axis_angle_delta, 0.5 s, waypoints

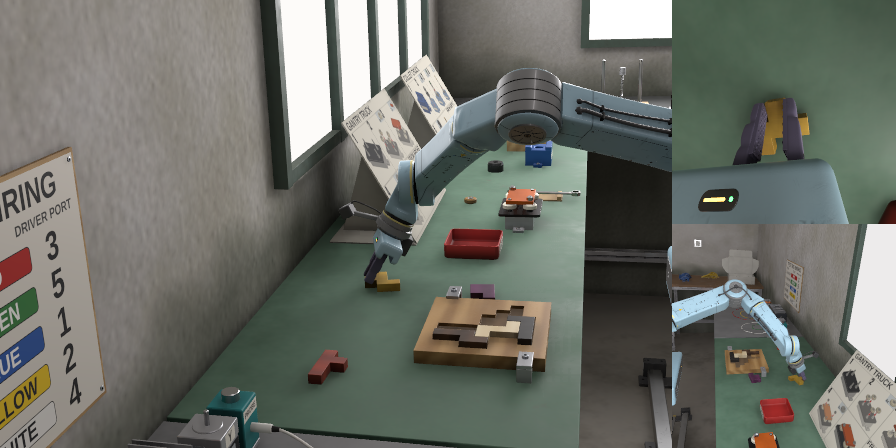R 721 -16 25, 47 12 -88, 26 -97 0, 20. Base. Camera 344 1582 638, 25 -92 -30, -97 -25 -5

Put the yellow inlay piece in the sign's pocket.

position: -0.9 0.4 3.6; gripper: 0.0
base: 0.0 0.0 0.0
